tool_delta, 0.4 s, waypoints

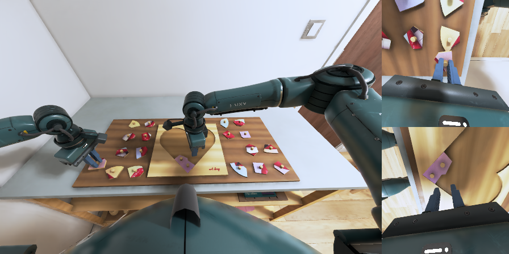R 9 411 294, -1 100 1, -24 -1 97, 27. L -350 422 245, 0 100 0, -19 0 -98, 11. Base. Camera 497, 0 70 71, 100 0 0

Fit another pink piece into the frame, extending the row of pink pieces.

R359488498500500494500 L601449499500501541489 B500500500
